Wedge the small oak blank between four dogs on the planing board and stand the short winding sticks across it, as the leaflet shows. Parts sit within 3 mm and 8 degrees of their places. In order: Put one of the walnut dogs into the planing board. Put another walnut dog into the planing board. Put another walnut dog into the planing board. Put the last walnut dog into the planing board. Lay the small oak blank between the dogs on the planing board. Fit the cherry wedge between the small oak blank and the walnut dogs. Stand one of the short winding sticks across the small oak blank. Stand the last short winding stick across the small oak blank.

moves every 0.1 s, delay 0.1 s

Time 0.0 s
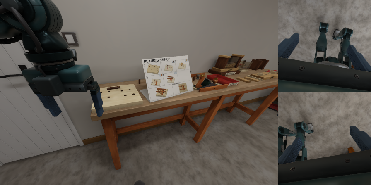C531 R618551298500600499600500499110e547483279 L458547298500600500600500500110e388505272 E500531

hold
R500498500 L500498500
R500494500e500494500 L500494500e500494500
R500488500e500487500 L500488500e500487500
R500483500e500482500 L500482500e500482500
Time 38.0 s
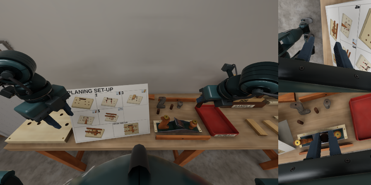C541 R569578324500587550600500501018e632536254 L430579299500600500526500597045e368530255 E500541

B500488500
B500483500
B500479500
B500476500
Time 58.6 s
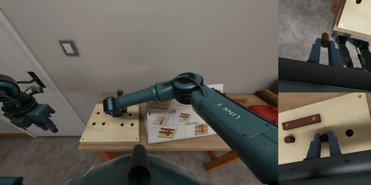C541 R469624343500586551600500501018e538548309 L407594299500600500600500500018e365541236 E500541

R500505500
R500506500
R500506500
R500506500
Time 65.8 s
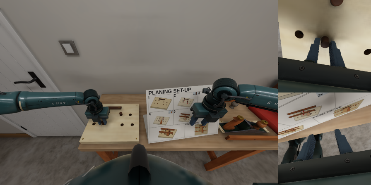C541 R569604309501600500600499500046e628538264 L445630325500600500600500500027e386546288 E500541

hold
L500497500
L500487500
L500474499500499500500
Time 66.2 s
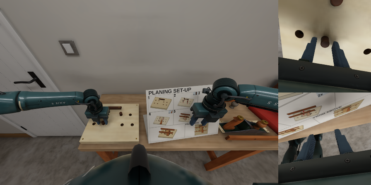C541 R569604309501600500600499500046e629538264 L445628325500600500600500500036e386546287 E500541

L499461497500495500500
L498456495500488500540
L495461491500479500540
L494469488500472500540
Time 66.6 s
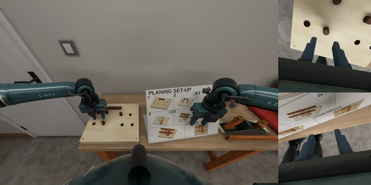C541 R569604309501600500600499500046e628538264 L445612324500600500599500513042e383540284 E500541

L494475487500469500539e490489487
L494478486500468500500e491490487
L494479486500468500500e493492488
L494479487500468500500
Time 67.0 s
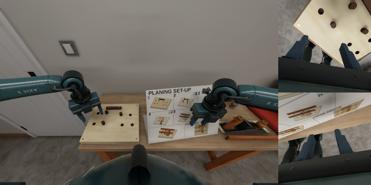C541 R569605309501600500600499500046e628538264 L442601318500600501582500557078e379536279 E500541

L493478487500468500500
L493479487499469500500
L494479487500469500500
L494479487500469500500
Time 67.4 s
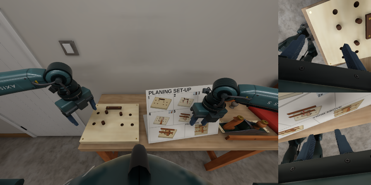C541 R569604309501600500600499500046e629538264 L439591312500600500546500589085e375533273 E500541

L494479488500468500500
L494478489500468500500e495492488
L494478489500469500500e495492488
L493478489500469500500e497493489
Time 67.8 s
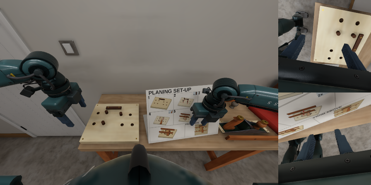C541 R569604309501600500600499500046e629538264 L436581307500600501500499600085e373531267 E500541

L493478490500468500500
L493478491500468500500
L493477492499468500500
L494477492499469500500
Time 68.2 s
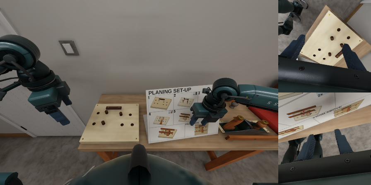C541 R569604309501600500600499500046e628538264 L433571302500600500453500588085e371528262 E500541

L494477492500469500500
L493478493500471500500
L494482495500477500500
L497488498500484500500
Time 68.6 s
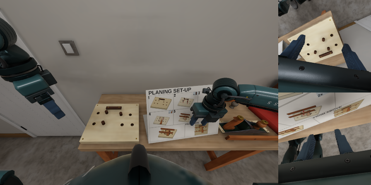C541 R569604309501600500600499500046e628538264 L430561299500600500419500559085e370527259 E500541

L499494499
L500499500500498500500
hold
hold
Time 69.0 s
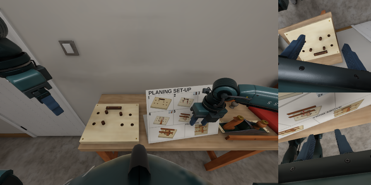C541 R569604309501600500600499500046e628538264 L430559299500600500414500550085e370526258 E500541

hold
B500496500
B500489500
B500482500
L502499500 B500477500
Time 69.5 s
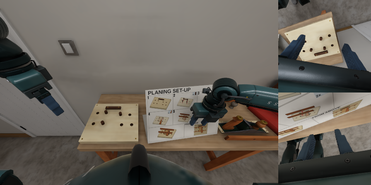C541 R570604309501600500600499500046e629538264 L430559299501600500414500550085e371526258 E500541

B500473500
B500469500
B500467500
B500466500
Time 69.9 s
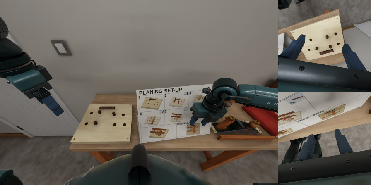C541 R569604309501600500600499500046e629538264 L430559299500600500414500551085e370526258 E500541

B499467500
B499469500
B500472500
B500476500
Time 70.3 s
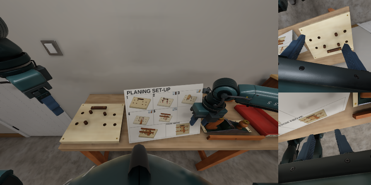C541 R569604309501600500600499500046e628538264 L430559299500600500414500550085e370526258 E500541

B500481500
B500487500
B500493500
hold
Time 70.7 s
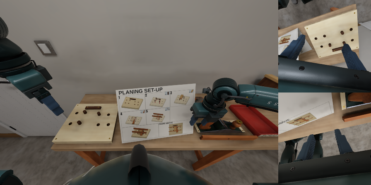C541 R569604309501600500600499500046e628538264 L429559299500600500414500550085e369526258 E500541

hold
hold
hold
hold
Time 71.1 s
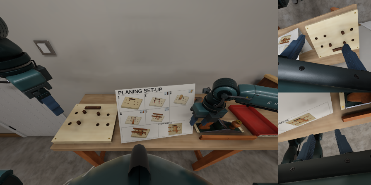C541 R569604309501600500600499500046e629538264 L430559299500600500414500551085e370526258 E500541

R511491503
R522483508
R532482517
R538486526
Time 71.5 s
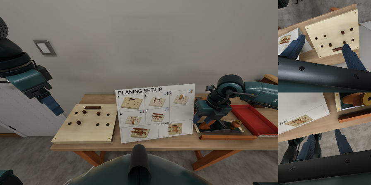C541 R574601311501600500600499500046e630538261 L430559299500600500414500551085e370526258 E500541

R537492535
R534499539500500500500
R531504542
R528508543
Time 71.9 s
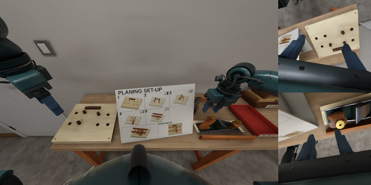C541 R590597325500600500600500500046e630537261 L430559299500600500414500550085e370526258 E500541

R521518542e487501528
R512529540e484504531
R502537534e482509532
R495541528e482512527
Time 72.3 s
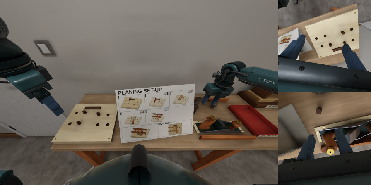C541 R599605343500600499600500500046e624539273 L430559299500600500414500551085e370526258 E500541

R493536520
R494527514
R496514507
hold
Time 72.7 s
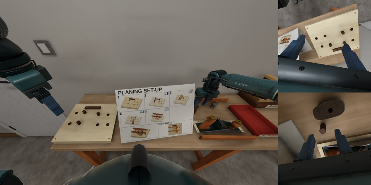C541 R597619353500600499600500500046e617543283 L430559299500600500414500550085e370526258 E500541

hold
R500500500
R500503500
R497513496
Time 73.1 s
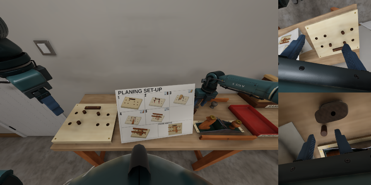C541 R596620353500600500600500500046e617544284 L430559299500600500414500550085e370526258 E500541

R495523492500500501500
R497527493
R499524496
R499514499
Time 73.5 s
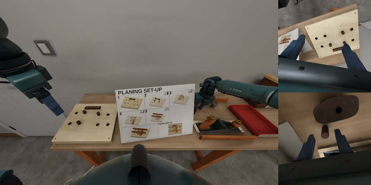C541 R595628351499600500600501500046e617547283 L430559299500600500414500551085e370526258 E500541

R500504500
R500500500
R500500500500500500460
R500500500500500500460
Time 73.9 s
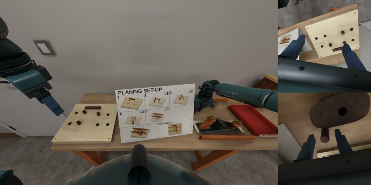C541 R595632350499600500600501500046e616549284 L430559299500600500414500551085e370526258 E500541

R500500500500500500460
R500500500500500500467
hold
hold
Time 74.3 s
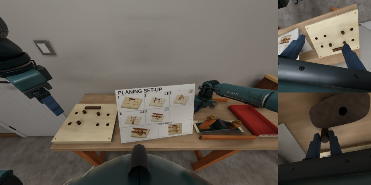C541 R595632350499600500600501500019e616549284 L430559299500600500414500551085e370526258 E500541

hold
hold
R501486498
R502471496
R504459492
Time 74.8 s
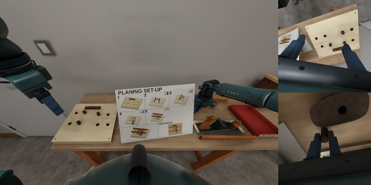C541 R595630350499600500600501500018e617548283 L430559299500600500414500551085e370526258 E500541

R506452488500500500500
R506450485
R502450482500501500500
R492454478499503500500e510484481
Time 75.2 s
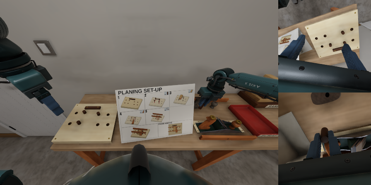C541 R598610346500600501600500500018e623541275 L430559299500600500414500551085e370526258 E500541

R483459474499504500500e508487484
R474469470499505500500e507492485
R467479466499505500500e505493488
R464495464499504500500
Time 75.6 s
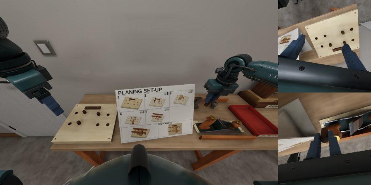C541 R591592334500600501600500495018e627535267 L430559299500600500414500551085e370526258 E500541

R465510464500503500500
R468523465500503501500
R472530467499502501500
R478528473499502501500
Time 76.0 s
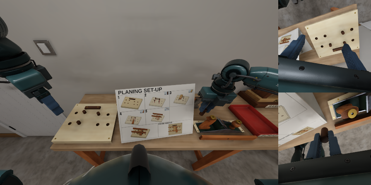C541 R576594319501600501599499489018e629536264 L430559299500600500414500550085e370526258 E500541

R484522480500502500500
R492513489
hold
hold
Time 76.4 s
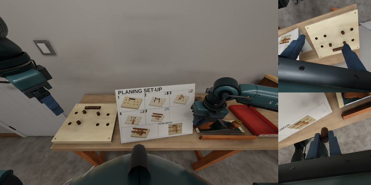C541 R569604309501600501599499487018e629538264 L430559299500600500414500550085e370526258 E500541

hold
hold
hold
B500500495
B500500485
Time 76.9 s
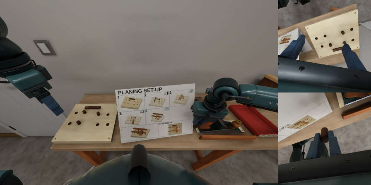C541 R569604309501600501599500487018e629538264 L430559299500600500414500551085e370526258 E500541

B500500474
B500500464
B500500455
B500500446
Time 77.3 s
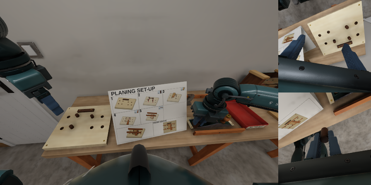C541 R569604309501600501599500487018e628538266 L430559299500600500414500551085e369526256 E500541

B500501440
B500501434
B500500428
B500500424
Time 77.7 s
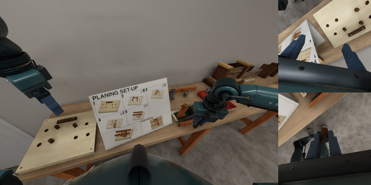C541 R570604309501600501599500487018e628538267 L430559299500600500414500551085e369526255 E500541

B500500423
B500500421
B500500422
B500500424
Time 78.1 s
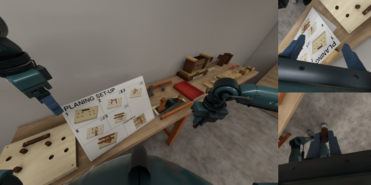C541 R569604309500600501599500487018e627538268 L430559299500600500414500551085e369526254 E500541

B500500428
B500500433
B500500439
B500500447
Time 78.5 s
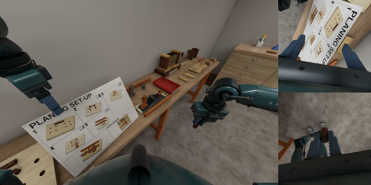C541 R569604309500600501599500487018e628538267 L430559299500600500414500550085e369526255 E500541

B500500455
B500500463
B500500474
B500500484
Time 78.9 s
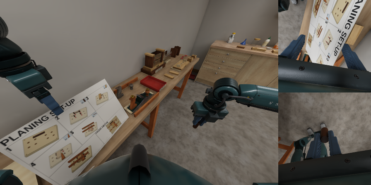C541 R569604309500600501599500487018e628538265 L430559299500600500414500550085e369526257 E500541

hold
hold
L498499501 B500500500
L492495508
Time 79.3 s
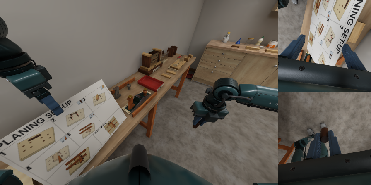C541 R569604309501600501599500487018e629538264 L430559299500600500414500551085e370526258 E500541

L484489516
L475483524
L469481529
L466483532
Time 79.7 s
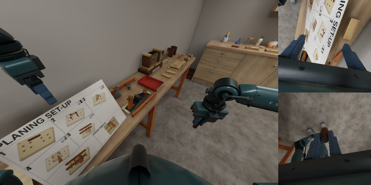C541 R569604309501600501599500487018e629538264 L421553307500600500414500550085e370526258 E500541

L465489533
L464501534
L466514532
L471528527
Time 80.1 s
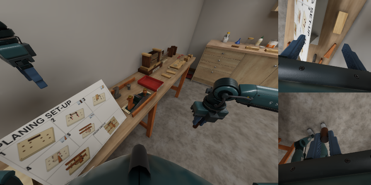C541 R569604309501600501599500487018e629538264 L406551322501600500414501550085e371526261 E500541

L477538523500501500500e499508501
L481545518e498509499
L485547514
L487550512
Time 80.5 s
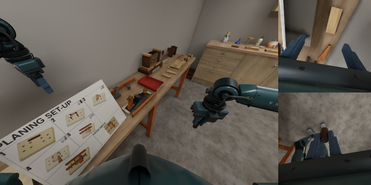C541 R569604309501600501599500487018e629538264 L396568331501600499414501551085e371529262 E500541

L489549511
L491549510
L492550508
L493550506
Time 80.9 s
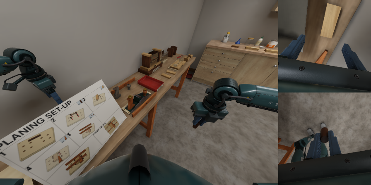C541 R569604309501600501599500487018e629538264 L391590335500600500414501551085e370535263 E500541

L495550505
L496550503e503509508
L498548502e503509508
L499540501e503508507
